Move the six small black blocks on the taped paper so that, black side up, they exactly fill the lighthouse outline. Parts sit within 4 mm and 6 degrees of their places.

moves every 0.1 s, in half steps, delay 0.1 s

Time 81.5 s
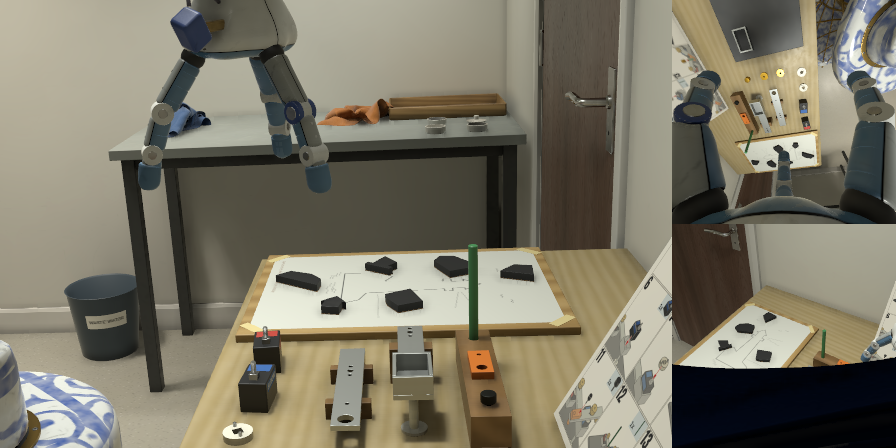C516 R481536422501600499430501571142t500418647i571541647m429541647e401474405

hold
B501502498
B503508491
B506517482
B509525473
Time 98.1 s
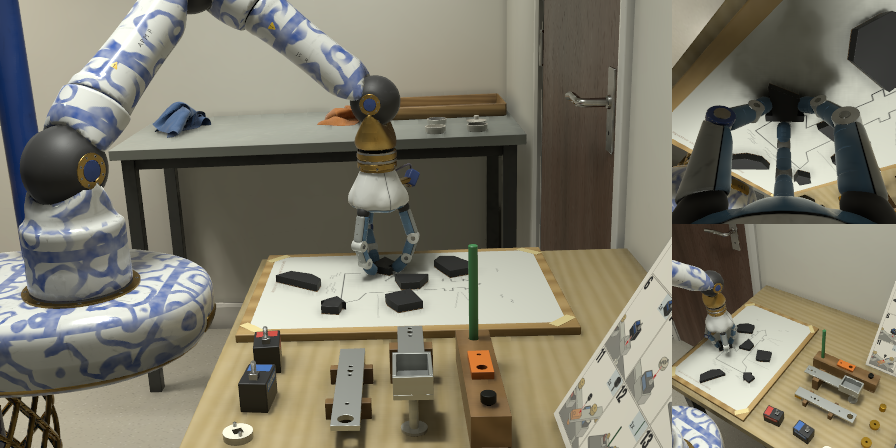C516 R512608564500600500536500407031t500475647i521514647m482510646e445499576

Ri492493495
Rt500510497i492491496m505497498
Rm504498499
Rt500508497i494492497m502499500
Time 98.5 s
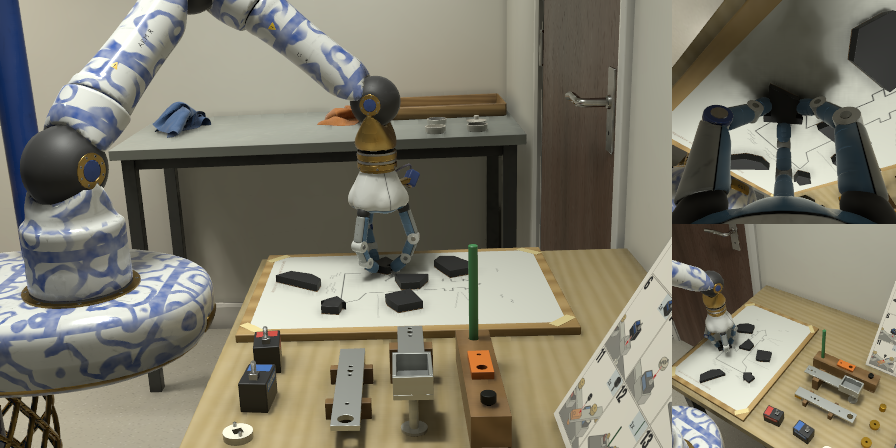C516 R512608564500600500536500407027t500476646i520514646m485509644e445499576

Rt500506498i496492498m501499500
hold
R500492500
R500478500i495491497
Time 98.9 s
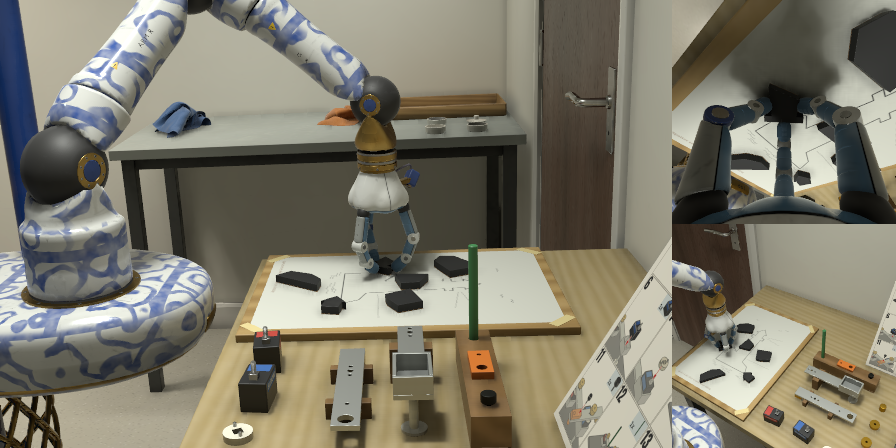C516 R512608564500600500536500407028t500476646i521513646m485509644e445499575

R503464497500494500500
R506456495500482500500
R514462489500460500500
R523480481500436500500t500508497i493491496
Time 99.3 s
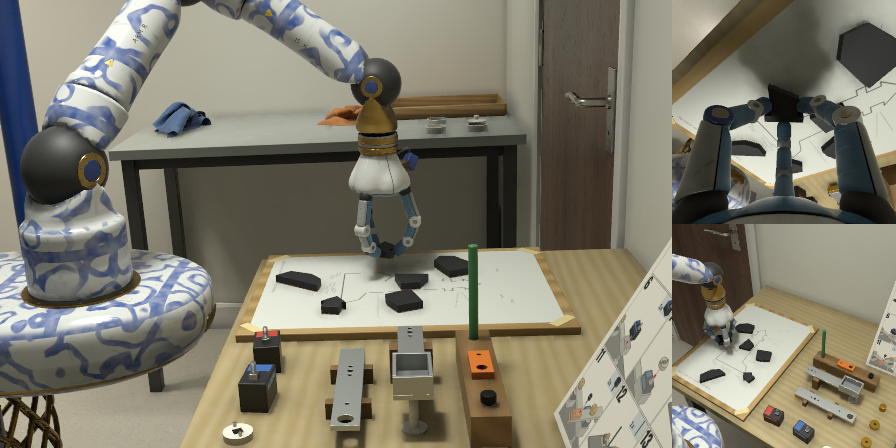C516 R513600563500600500549500413028t500476647i521513646m485509644e443495572

R530494477500418500500i492490496m502498499
R535498473500406500500t500509496i491490495m503497498e534500466
R535498473501402499500i491489495e534502466
R535498470501400499500e534502463
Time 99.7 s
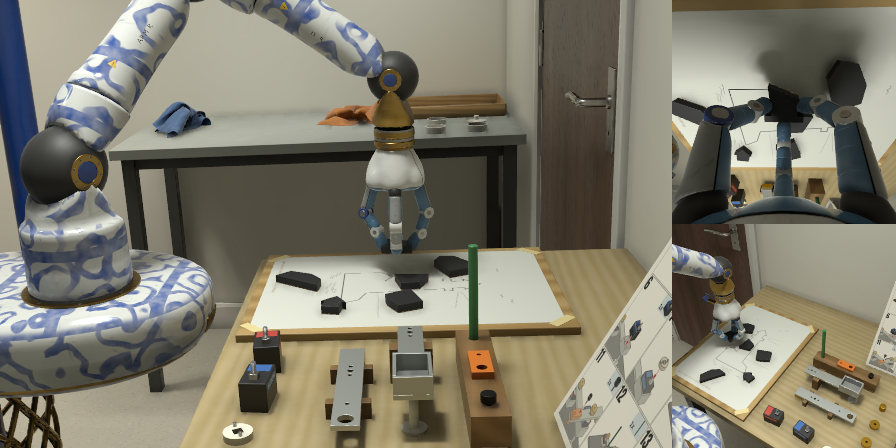C516 R521599557500600500595500468027t500476646i521513646m485508644e450495565

R533498471501402499500t500509497e532502461
R535498473501402499500e532504461
R535500473501402499500e532506461
R536502471501402499500e531508463
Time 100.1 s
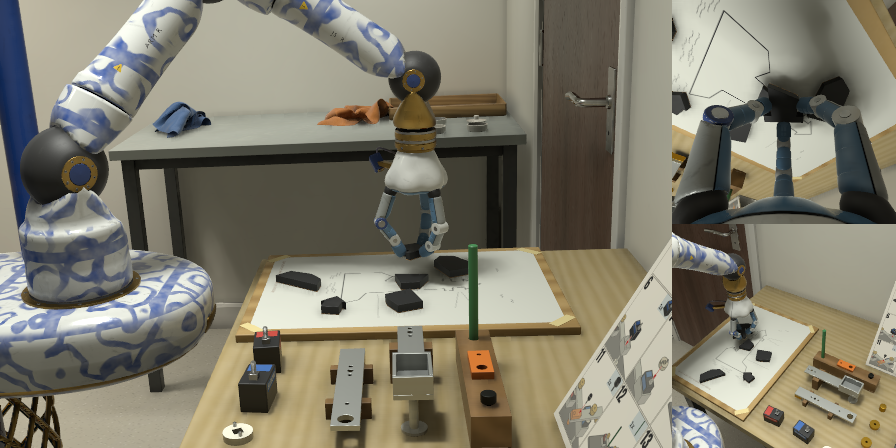C516 R528599551500600500593500538027t500476646i521512646m485508644e457496557

R535506473501404499500e531510466
R532510473501406499500e531512466
R525514480501424499500
R517516486501448499500i492489495m502499499
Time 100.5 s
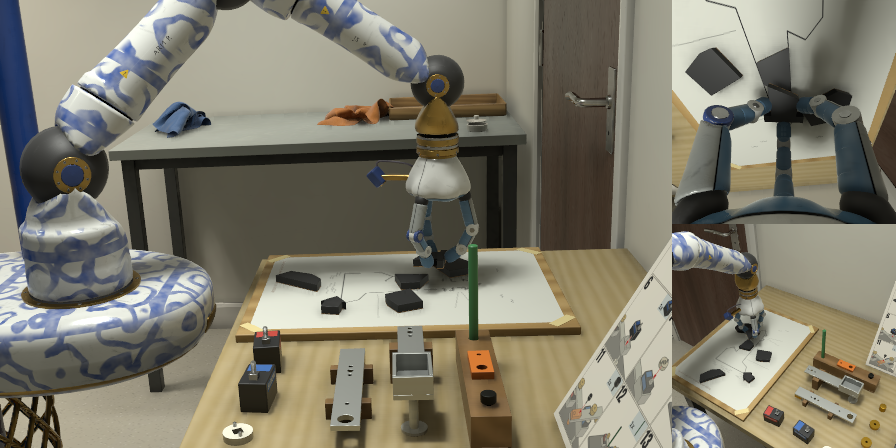C516 R533601546500600500558500582027t500476646i521512646m485508644e463498550

R510514493501472499500
hold
R500502497
hold
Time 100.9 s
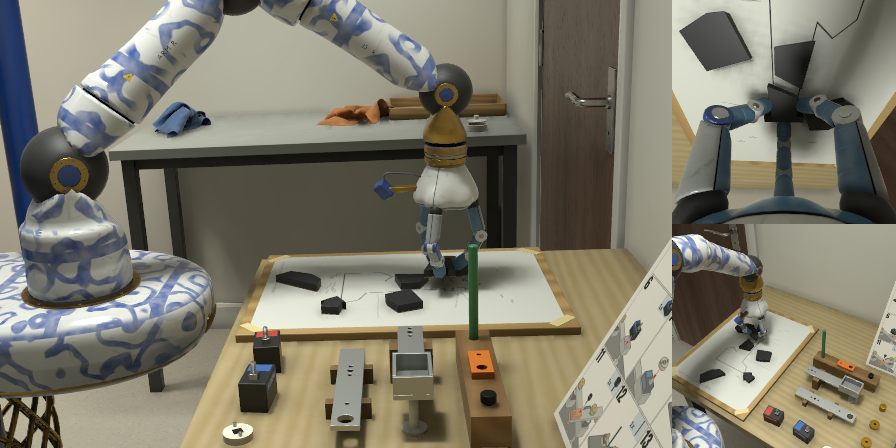C516 R535603545500600500547500588027t500476647i521512646m486508644e465499548

R500502500500500500500
R500500500m501499500
hold
hold
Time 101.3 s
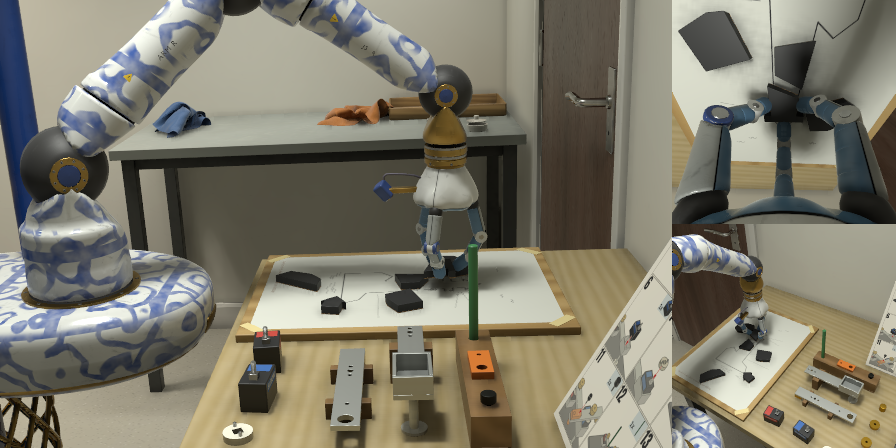C516 R535603545500600500547500588028t500476647i521512646m485508644e465499548

hold
R500506500500506500500
R501512501500510500500
R501518501500508500500
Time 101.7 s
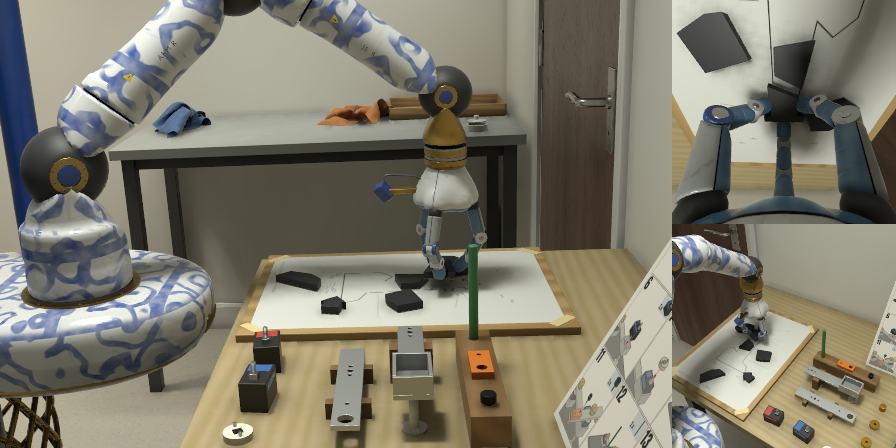C516 R535605546500600500551500586028t500476647i521512646m485508644e465500549

R499518501
R496516501
R494510503
R497506503
